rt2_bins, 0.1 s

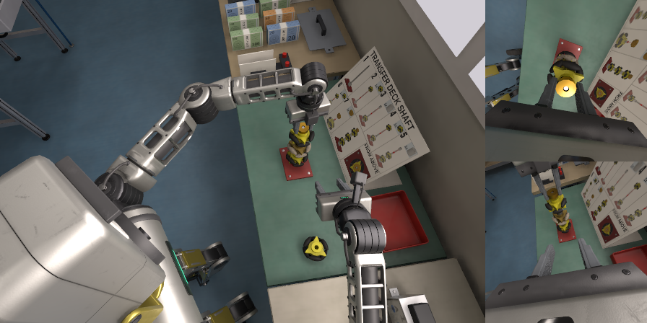R 517 5 281, 31 69 -65, 91 -41 0, 46. L 583 203 245, 0 0 -100, 96 -28 0, 35. Base. Camera 237 -134 958, 16 42 -89, 86 -50 -8

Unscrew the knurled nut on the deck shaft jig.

0 128 128 128 128 128 128 148 128 128 128 128 128 170 198 128 128 128
